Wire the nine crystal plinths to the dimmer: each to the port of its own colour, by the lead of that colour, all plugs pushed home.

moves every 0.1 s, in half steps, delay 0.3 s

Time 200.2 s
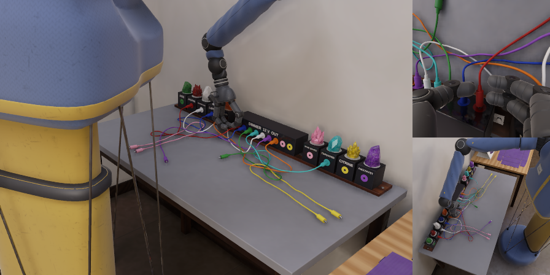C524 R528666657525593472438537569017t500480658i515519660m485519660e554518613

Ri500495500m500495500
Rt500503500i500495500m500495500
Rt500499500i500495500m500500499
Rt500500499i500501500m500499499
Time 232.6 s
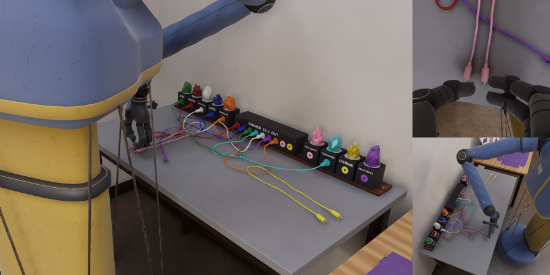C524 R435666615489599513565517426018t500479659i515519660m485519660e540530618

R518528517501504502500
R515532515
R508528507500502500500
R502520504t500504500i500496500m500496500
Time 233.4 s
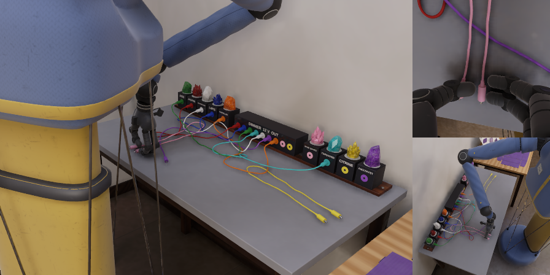C524 R440675619489599513563517424014t500481659i515518660m485517660e543534614

Rt500498500i500495500m500500499
Ri500495500
Rt500503498i500498498m500496498
hold
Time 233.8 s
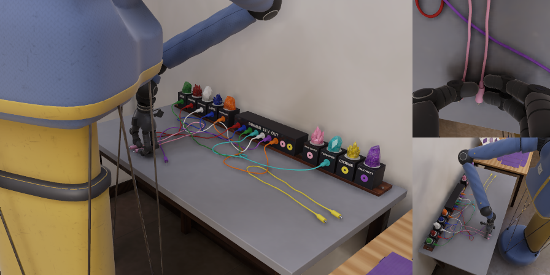C524 R440675619488598513563517424005t500484659i515511660m485513661e544534614

hold
hold
Rt500504498
Ri500498499m500496498
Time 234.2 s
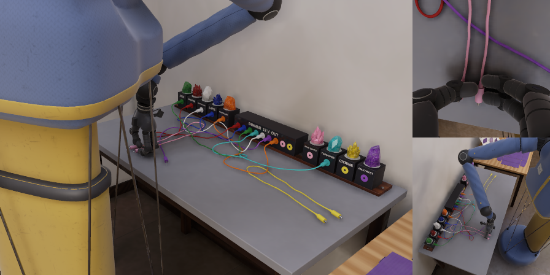C524 R440676619489599513563517424005t500484658i515510659m485512660e544535614

Rt500505498m500495498
Ri500497499
Rt500506497
Ri500496498m500494498
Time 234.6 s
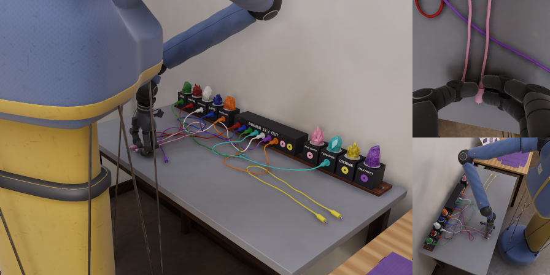C524 R440676619488598513563517424005t500484658i515510659m485512660e544535614

Rt500507496m500493497
Ri500495497
R497496499t500508496m500492497
R500480496
R503458494500502500500t500509495i500494497m500492496
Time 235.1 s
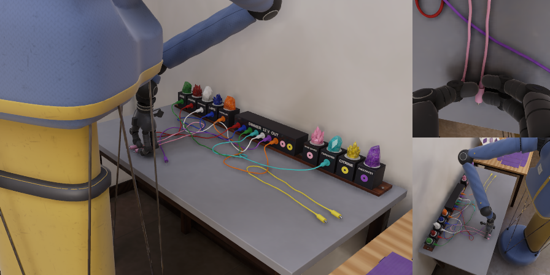C524 R440676619488598513563517424004t500484658i515510660m485512660e544535614

R510438490499512498500t500510495m500491496e515458506
R523422488496524497500t500510494i500493496e519446506
R546420484493538495500t500511494m500490495e530444497
R570430483490550494500i500492496m500489495e546448484
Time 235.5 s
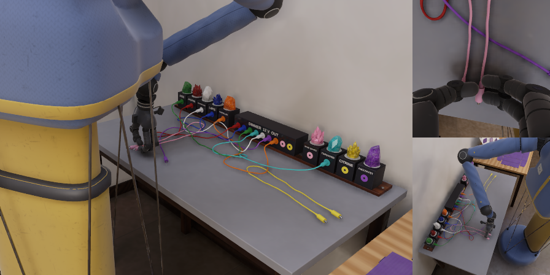C524 R441671619488598513562517424004t500484659i515509660m485512660e545532614

R587448485488560495500e561456469
R597470486488564495500t500512493i500491495m500488494e568468458
R596484489486566496500e573480449
R595496490486568499500t500514492i500490494e574490439
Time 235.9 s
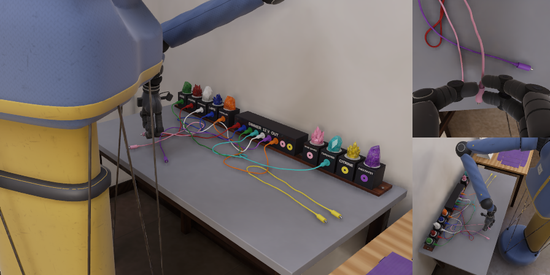C524 R451655616494599511540513409004t500485659i515509660m485512661e552520613

R591498492487568500500e577492431
R591498492488568502500t500515491m500487493e577492424
R588498491486568503500e578496417
R588498491487570505500t500515490i500489493m500486492e578498408
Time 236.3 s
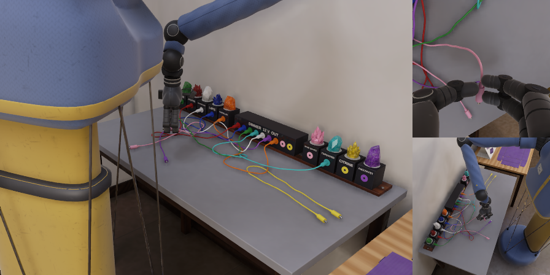C524 R473651613499600503490503401003t500485659i515509660m485512661e568515602

R587498492489570506500e578494401
R586500487491570509500t500516490i500488493m500485492e575494391
R587498489494570510500
R588498491494568510500t500517489i500487492m500484491
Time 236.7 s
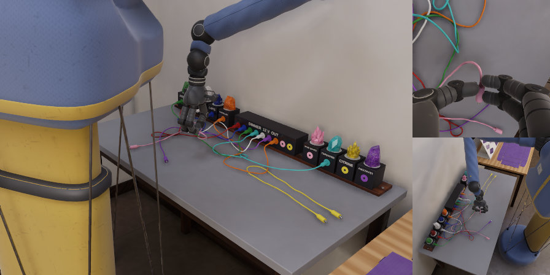C524 R493651611495600494441493420003t500485659i515509660m485512661e585514584

R590498490495568512500
R589498488498568513500t500518488m500483491e554496369
R590498486499568512500e547492368
R595498487501568511500t500519487i500486491m500482490e540492364
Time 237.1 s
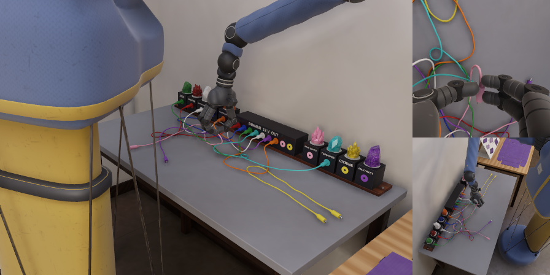C524 R515651608483598494407482468003t500485659i515509660m485512661e604513552

R600498487502568512500e531494367
R600500487504564512500e522494377
R600508491505558509500t500520486i500485490m500481489e515492394
R597518498507554508500
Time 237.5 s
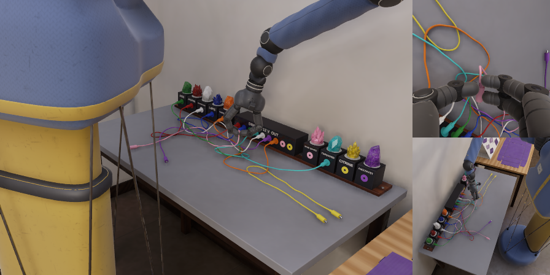C524 R536651606473596505406473519003t500485659i515509660m485512661e612511523

R579530507506544506500t500521486i500484490
R563540516505534504500
R537542523505520502500t500522485i500483489m500480488
R515540524
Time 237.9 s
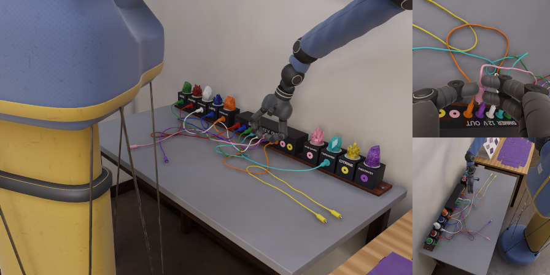C524 R557654606472594520425465556003t500485659i515509660m485512661e614511506

R502530521502502499500t500523483i500482488m500479487
R498518513
R497506504
R497500499t500524482i500482487m500478486
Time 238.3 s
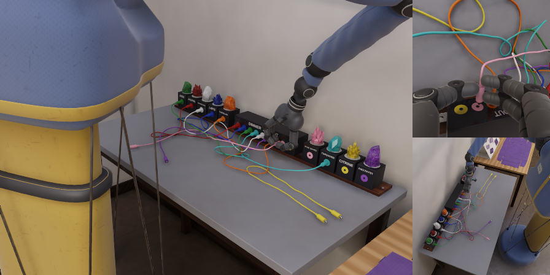C524 R565663610473593526433463564002t500485660i515508661m485513661e614515507

hold
hold
hold
hold
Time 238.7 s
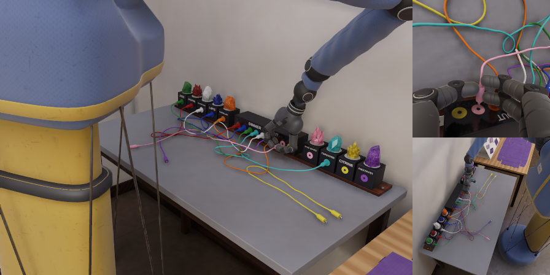C524 R566666612473593526434463565002t500485660i515508661m485513661e613516509

R496496500
hold
hold
hold
R500498500501504497500
